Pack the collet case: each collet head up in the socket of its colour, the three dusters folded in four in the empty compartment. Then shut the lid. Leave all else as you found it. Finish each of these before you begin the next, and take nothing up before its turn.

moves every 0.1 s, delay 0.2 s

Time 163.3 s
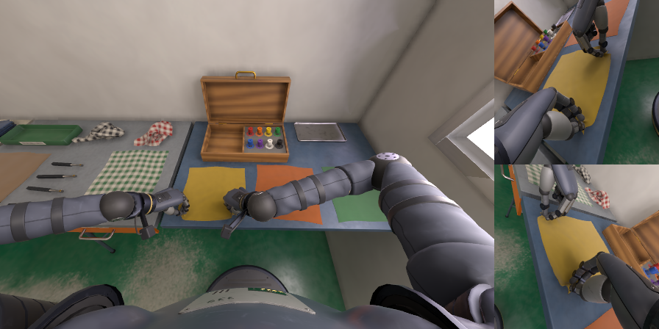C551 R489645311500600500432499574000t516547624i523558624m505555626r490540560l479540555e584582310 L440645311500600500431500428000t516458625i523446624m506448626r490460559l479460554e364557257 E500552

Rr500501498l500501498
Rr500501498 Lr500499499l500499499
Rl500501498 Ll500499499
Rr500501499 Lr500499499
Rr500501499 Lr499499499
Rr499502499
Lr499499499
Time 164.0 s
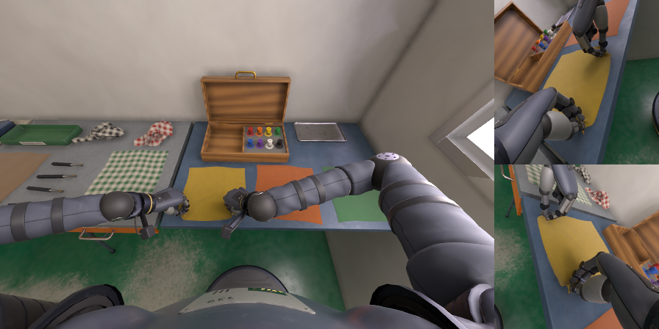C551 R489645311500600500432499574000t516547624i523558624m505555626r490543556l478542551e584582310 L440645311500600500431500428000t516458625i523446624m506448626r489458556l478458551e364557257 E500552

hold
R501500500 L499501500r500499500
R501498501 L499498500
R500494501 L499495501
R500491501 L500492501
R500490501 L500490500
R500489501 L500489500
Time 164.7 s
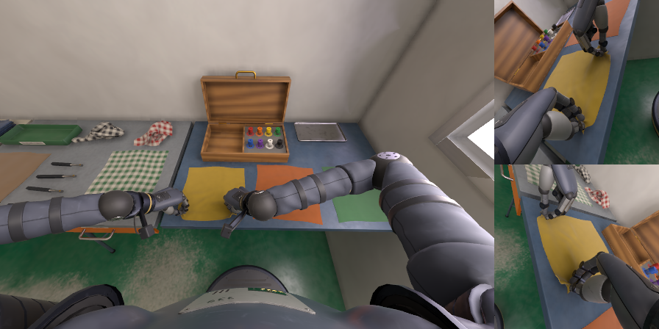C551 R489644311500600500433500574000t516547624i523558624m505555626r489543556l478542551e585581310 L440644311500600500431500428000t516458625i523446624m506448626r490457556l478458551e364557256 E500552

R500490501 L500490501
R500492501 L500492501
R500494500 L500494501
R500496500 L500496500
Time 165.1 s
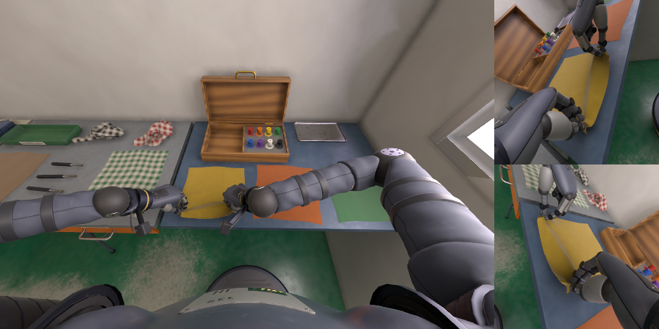C551 R489639312500600500433500574000t516547624i523558624m505555626r489543556l478542551e585579311 L440639311500600500431500428000t516458625i523446624m506448626r490457556l478458551e363556254 E500552

hold
hold
hold
hold
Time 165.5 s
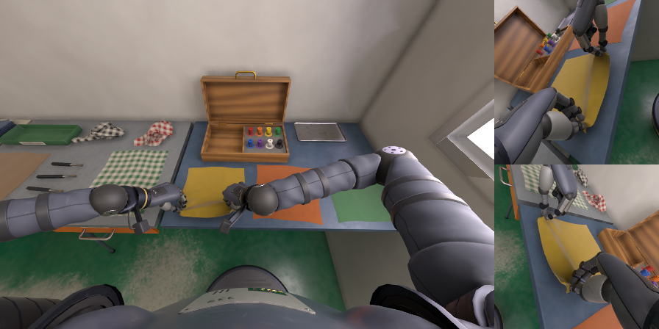C551 R489638312500600500433500574000t516547624i523558624m505555626r489543556l478542551e585578311 L440638311500600500431500428000t516458625i523446624m506448626r490457556l478458551e363555253 E500552

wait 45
R500497502498500500500 L501497502499500500500
R499494504497500500500 L502495505497500500500
R499492507496500500500e500488504 L502492508496500500500
R498491509495500500500 L502491509495500500500
R498489512494500500500 L502489511494500500500
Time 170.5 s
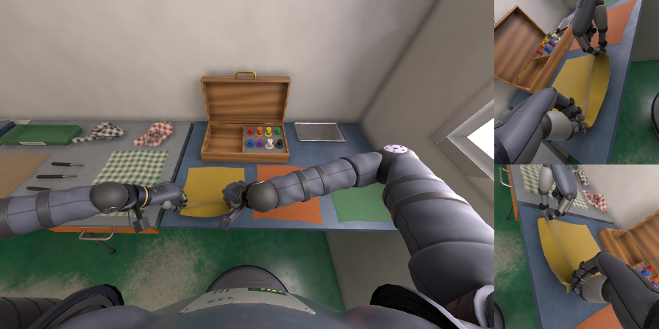C551 R489636313500600497433502574000t516547624i523558624m505555626r489543556l478542551e585575312 L441636313500600497431498428000t516458625i523446624m506448626r490457556l478458551e364555256 E500552

R498488514493500500500 L503488513493500500500
R498488516492500500500 L503488516492500500500
R498489517491500500500 L502489517491500501500
R499490518490500500500i498486494 L502491518490500501500
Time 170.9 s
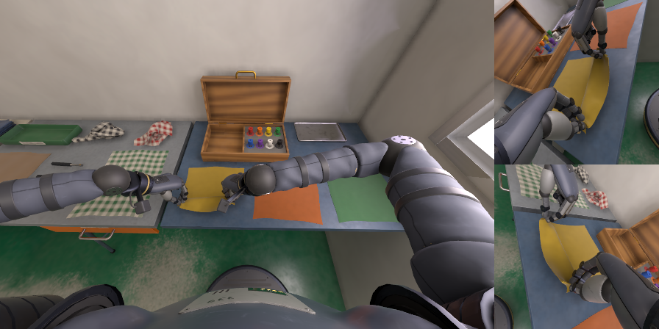C551 R488632317500599489433508573000t516547624i523558624m505555626r489543556l478542551e585571313 L441632317500599489431492428000t516458625i523446624m506448626r490457556l478458551e365553260 E500552

R499491518489500501500 L502492519489500500500
R499493518490500501500 L501492518490500500500
R500494517491500500500 L501493517491500500500
R500494514493500500500e495492503 L501494514493500500500
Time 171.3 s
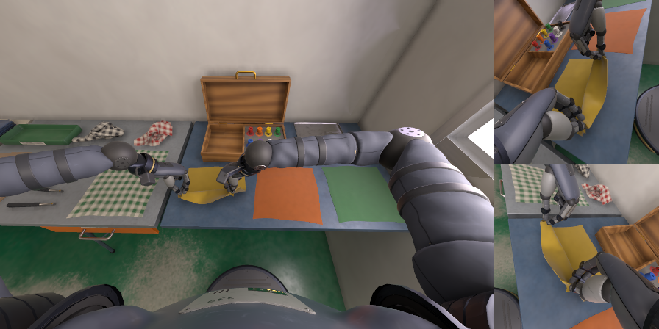C551 R487627325500596472433520571000t516548624i523558624m505555626r489543556l478542551e584566314 L442627325500596472431480430000t516458625i523446624m506448626r490457556l478458551e370550273 E500552

R500495512495500500500e496496502 L500496511495500500500
R500497508496500500500e497500501 L500497508496500500500
R500498505e497500501 L501497506497500500500
R500498503499500500500e500500500
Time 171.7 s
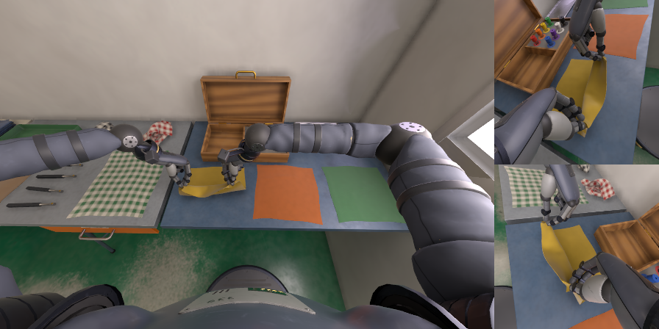C551 R487625330500593464432527569000t516548624i523558624m505555626r489543556l478542551e583564315 L443625330500593464431474433000t516458625i523446624m506448626r490457556l478458551e372549278 E500552

hold
hold
hold
hold
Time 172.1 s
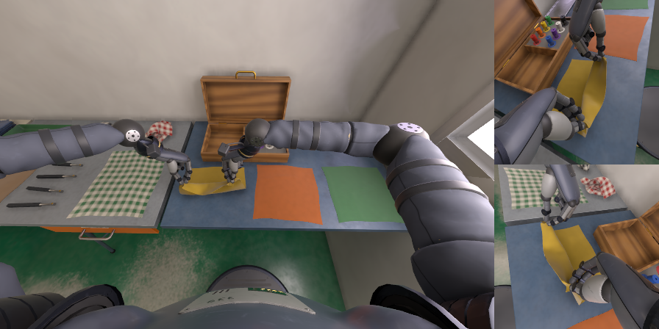C551 R487624332500592461432529568000t516548624i523558624m505555626r489543556l478542551e582565315 L443624331500592461431472433000t516458625i523446624m506448626r490457556l478458551e373549280 E500552

hold
L500500500
hold
hold
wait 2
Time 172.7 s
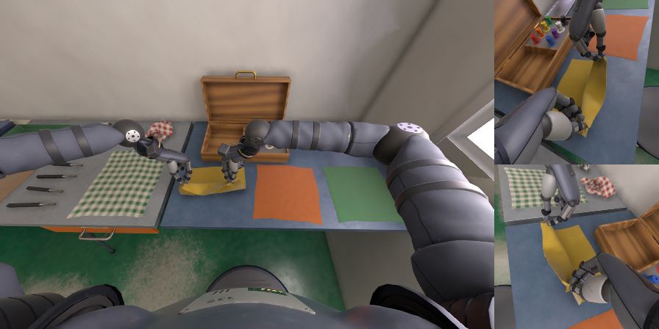C551 R487625332500592461432529568000t516548624i523558624m505555626r489543556l478542551e582565315 L443625331500592461431472433000t516458625i523446624m506448626r490457556l478458551e373549280 E500552

hold
hold
hold
hold
hold
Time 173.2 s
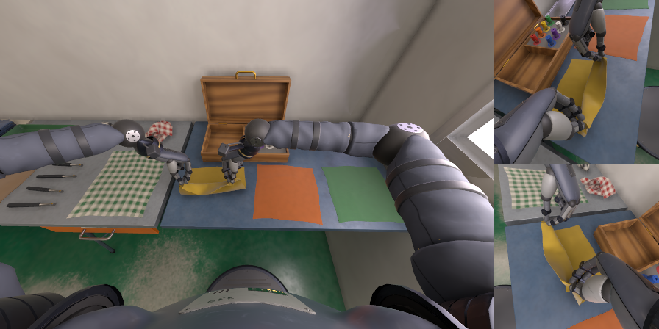C551 R487624332500592461432529568000t516548624i523558624m505555626r489543556l478542551e582565315 L443625331500592461431472433000t516458625i523446624m506448626r490457556l478458551e373549280 E500552

hold
hold
hold
hold
hold
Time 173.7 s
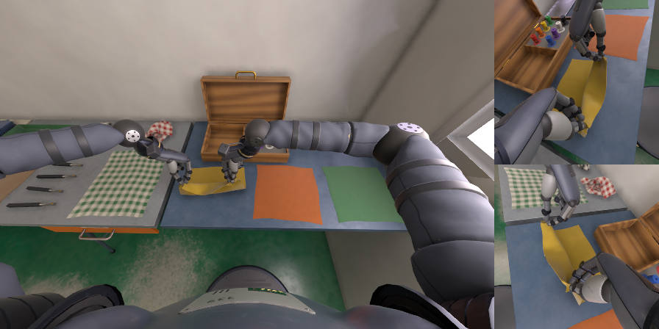C551 R487624332500592461432529568000t516548624i523558624m505555626r489543556l478542551e582565315 L443625331500592461431472433000t516457625i523446624m506448626r490457556l478458551e373549280 E500552

hold
hold
hold
hold
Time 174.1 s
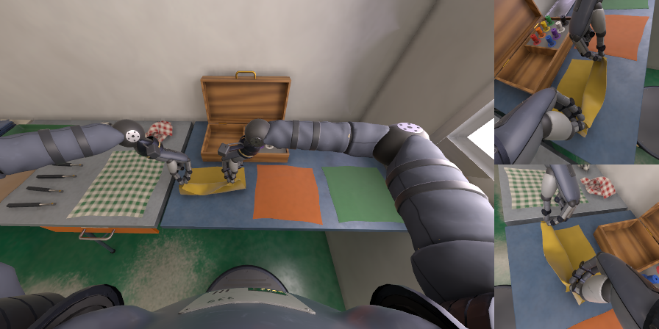C551 R487624332500592461432529568000t516548624i523558624m505555626r489543556l478542551e582565315 L443625331500592461431472433000t516457625i523446624m506448626r490457556l478458551e373549280 E500552

Lt503472484m499511493
hold
hold
Lm499505497
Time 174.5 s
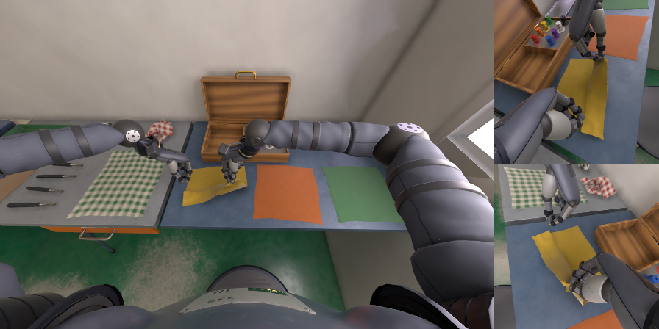C551 R487624332500592461432529568000t516548624i523558624m505555626r489543556l478542551e582565315 L443625331500592461431472433000t516449622i523444624m505460620r490457556l478458551e373549280 E500552

hold
Li497515494
Lt503477487i497514495m500503498r500499499l500499499
R500501499 L500501499501500500500t501485492i498509497m499500500r500499498l500499498
R501501498501500500500 L500504496503499500500t500494496i499505498m499496502
R501502497503500500500 L500508492506498501500t499504500i500501500m500493504r500499498l500499498
R501502496504500500500 L501511489509496501500t500507501i500499500m501492504r500500501l501500501
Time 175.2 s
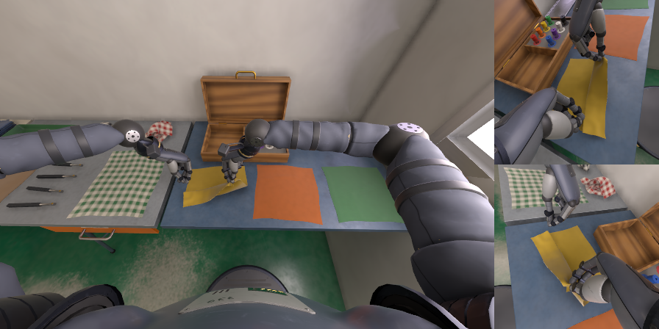C551 R487625331500592461432528568000t516548624i523558624m505555626r489543556l478542551e583565315 L443625331500593462431473433000t515447621i524443625m505460620r490456555l478457550e373549278 E500552

R501503495505500500500 L501514487511496501500r500501503l501501503
R501504494506500500500 L501517484513495501500m500493504r500502504l501502504
R501505493506500500500 L501517484514495500500i500501500r500502504l501502504
R502506492507500500500 L501516484514495500500
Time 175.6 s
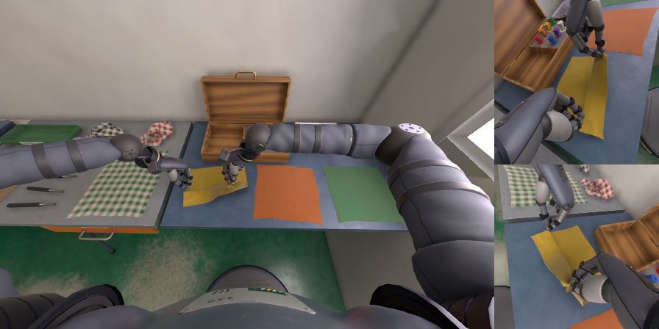C551 R488626330500595468432524570000t516548624i523558624m505555626r489543556l478542551e584565315 L443631327500597476435481426000t517450621i524441625m505457621r490457556l478458551e369552272 E500552

R502505492507500500500e503499499 L501516485513495501500r500501502
R501504493506500500500 L501515488511496501500r500500501
R501504495506500500500 L501515492507498500500
R501504495505500500500 L500516496504499500500i500502499
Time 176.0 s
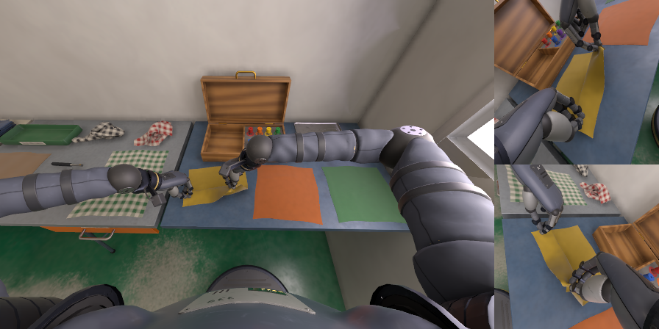C551 R488628327500597476432518572000t516548624i523558624m505554626r489543556l478542551e585565314 L443637321500600493441495420000t517451621i524442626m505456622r490459559l479460554e367555265 E500552

R501503496504500500500 L500515499
R501502497 L500511500l500500501
R501502497502500500500 L500507499i499501500
R501503495502500500500 L500503497
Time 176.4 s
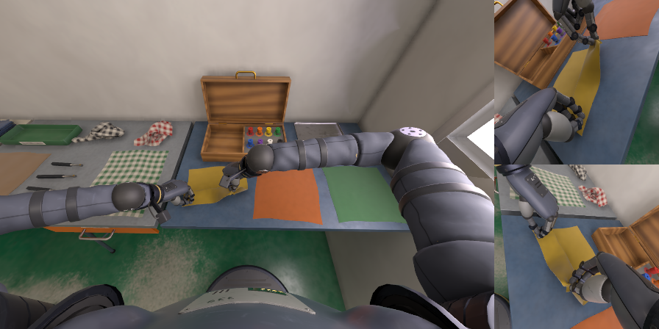C551 R489630325500599484432512573000t516548624i523558624m505554626r489543556l478542551e586567314 L444644319500600500443500418000t517451621i525442625m505455622r490458560l479460554e367560264 E500552

R502504493503500500500 L499501494t499493497i498506498m500502499r500500501
R502505492504500500500 L498502492t501481491i497512495m499508496r500500499l501500499
R502505490504500500500 L498502490t502474486i497516493m499511494r500500498l500500498
R502506489505500500500 L498501488l500499498
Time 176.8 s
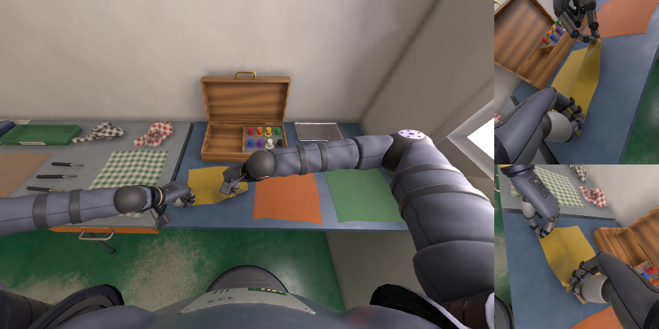C551 R489631323500599488433509573000t516548624i523558624m505554626r489543556l478542551e587569313 L443645318500600501443501418000t517450620i524443625m505456622r490458561l478460555e366560263 E500552

R503508487506500499500 L497501487r500499497l500499498
R503509486506500499500 L497501487l500499498
R502510486506500500500e499510498 L498501487t502477487
R502512487e500510497 L498501487r500499499e498497493
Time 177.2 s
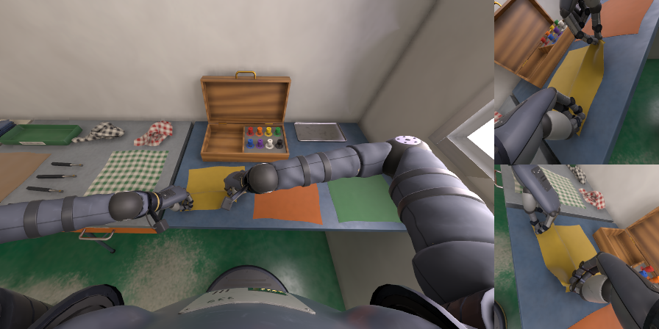C551 R490634318500600496433504574000t516548624i523558624m505554626r489543556l478542551e587573312 L443645313500600501443501418000t517447620i525444625m505460621r490458558l478459553e365560259 E500552

R502512487e501510497 L498501488
R503512490e501509497 L498501488m499507495
R502511492 L498501488
R501509493 L498501489
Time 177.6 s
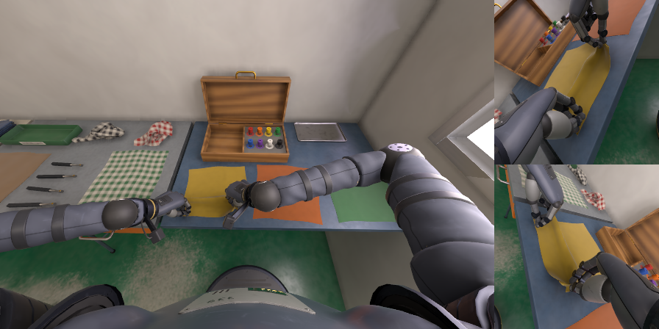C551 R491639313500600500433500574000t516548624i523558624m505554626r489543556l478542551e587577310 L442645308500600501443501418000t517446620i525444625m505459621r490457556l478458551e364559255 E500552

R501507494 L498501491l500500499
R501506496 L499501494
R501505498 L500501496
R500502499
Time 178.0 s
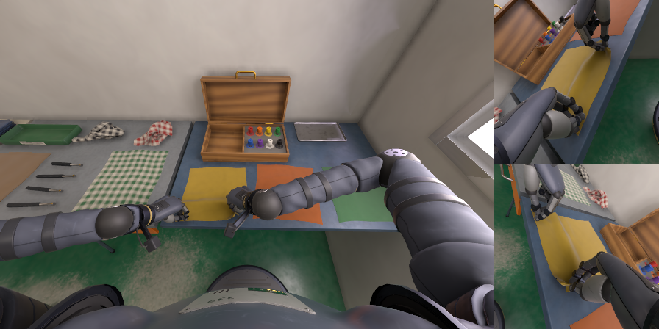C551 R492643310500600500433500574000t516548624i523558624m505554626r489543556l478542551e587580309 L441645304500600501443501418000t516445620i525444625m505460620r490457556l478458551e363559252 E500552

hold
hold
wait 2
Rt503528485i498489495m500485491r500500501l500500501 L499499500t503482489i495513494m499505497l500500501
Rt500506496i500502499m501501497r500498504l501499503 L499496500t501494496i497509497m500498500r500501502l501501503
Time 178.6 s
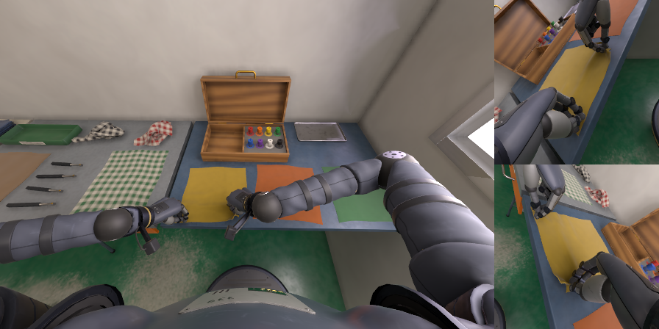C551 R492644310500600500433500574000t516548624i523558624m505554626r489543556l478542551e587580309 L441645303500600501443501418000t516445620i525444625m505460620r490457556l478458551e363559252 E500552

Rt499477501i501518501m502519500r501497508l501498507 L500493500t499517503i499497500m501486503r500501505l501502507
R500499500t500469501i501523501m503527500r500498505l501498505 L501492500t499517504i500501500m501484505r500502505l501502505
R500497500t498460501i500522501m502527501 L500492500t498524504i499493500m501479505
R500496500t499477499i500511500m501515500r500500502l500500502 L500493500t498528504i500486501m501474505r500500502l500500502
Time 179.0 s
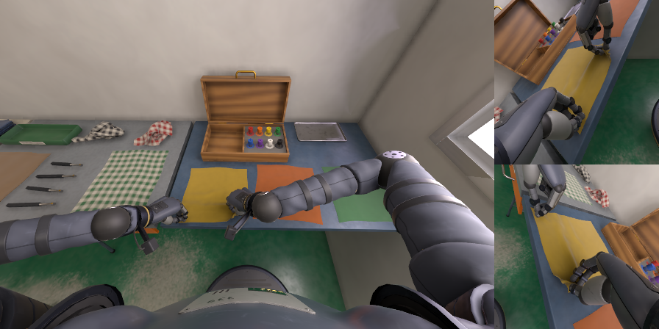C551 R492643310500600500433500574023t516533625i524573625m506569625r490540562l479540556e587580309 L441643303500600500443500418000t517452621i524442625m506453621r490458561l478460556e363558250 E500552

Rt499490499i500503500m501505500 L500496500t499528501i499480500m500477501r500500502
Lt500521500i500481500m500479500
Rm500499500r500500502l500500502 Lr500500502l500500502
Rr500500502 Lm500494500r500500502
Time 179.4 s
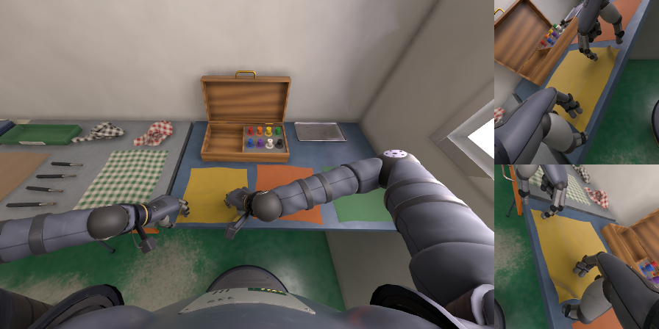C551 R492642310500600500433500574058t515510624i524583625m507583625r490540564l478539558e587580309 L441641303500600500443500418046t515484624i524423625m506423625r490459563l478460558e363557249 E500552

Ll501500501
Rl501500500 Lr500501501
R500499500 L500499500r500501501
R500496501 L500497502
R500492502 L500494505
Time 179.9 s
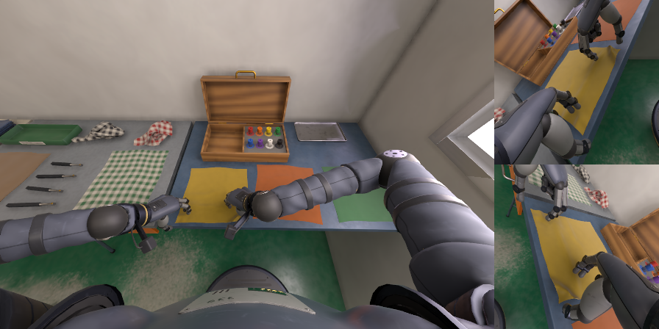C551 R492642310500600500433500574058t515510624i524583625m507583625r490540566l479539560e587580309 L441641303500600500443500418057t515490624i524418625m506417625r490459565l479460559e363557249 E500552

R501488504 L501491508
R501484506 L501488510
R500482510 L501486514
R500483514500501500500e501484504 L501486517
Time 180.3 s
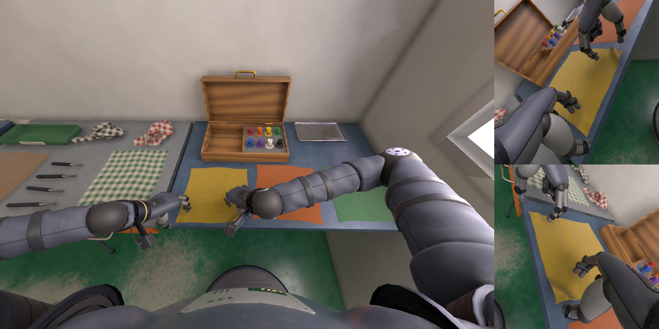C551 R492638311500600500433500574058t515510624i524583625m507583625r490540566l479539559e588576310 L441638305500600500443500418057t515490624i524418625m506417625r490460566l479460559e363557250 E500552

R501487516500506500500e499487504 L501489518500496500500
R501492514500510500500 L501492517500492500500
R500496514500513500500 L501495516500489500500
R500497515500515500500 L502497516500486500500
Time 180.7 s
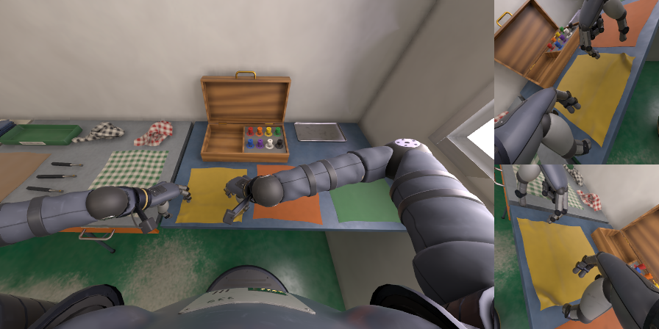C551 R492632317500600500437500578058t515510624i524583625m507583625r490540566l479539559e587572312 L442633312500600500446500416057t515490624i524418625m506417625r490460566l479460559e363556254 E500552

R501498516500516500500 L502498518500485500500
R501499519501516500500 L502498520500485500500
R500499519501515500500 L501499520500486500500e508500523
R501499519500514500500 L501499519500487501500
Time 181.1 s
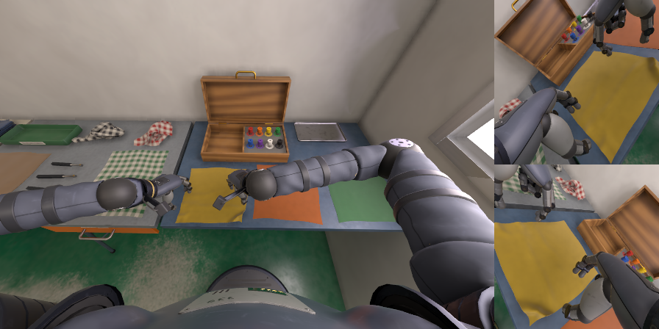C551 R493631323500600499453500589058t515510624i524583625m507583625r490540566l479539559e585574312 L442631319500600500462500408057t515490624i524418625m506417625r490460566l479460559e365557260 E500552

R501499516500512500500 L501498516500488501500
R501499513500510500500 L502499513500490500500
R500499509500508500500e493497503 L501500510501493500500
R500499506500505500500e495498502 L500500506500496500500
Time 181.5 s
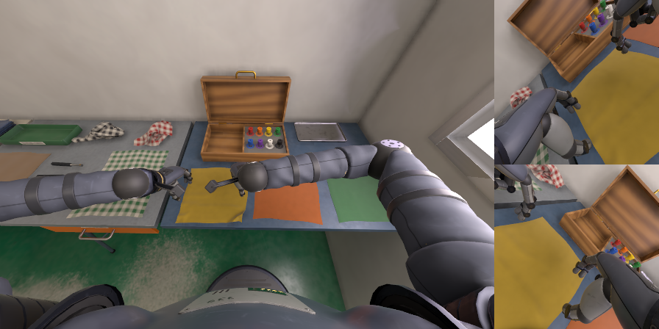C551 R493631331500600500473500596058t515510624i524583625m507583625r490540566l479539559e581575313 L443631327500600500481500402057t515490624i524418625m506417625r490460566l479460559e368557269 E500552

R500499503e497499501 L500500503500498500500
hold
hold
hold
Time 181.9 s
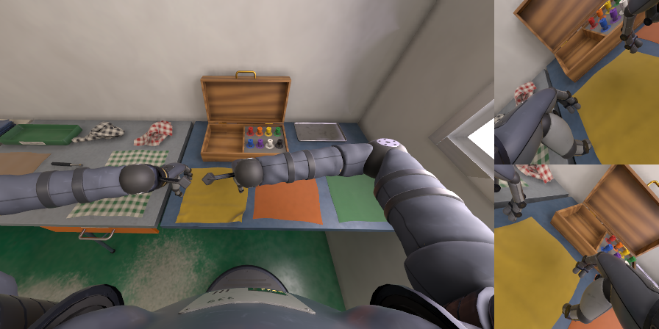C551 R493630334500600500481500598058t515510624i524583625m507583625r490540566l479539559e579574314 L443631330500600500489500401057t515490624i524418625m506417625r490460566l479460559e370558272 E500552

R501503499500501500500 L500502500
R501506498500502500500 L501505501
R502509498500502500500 L502509502500501500500
R503511497501502500500 L502511503
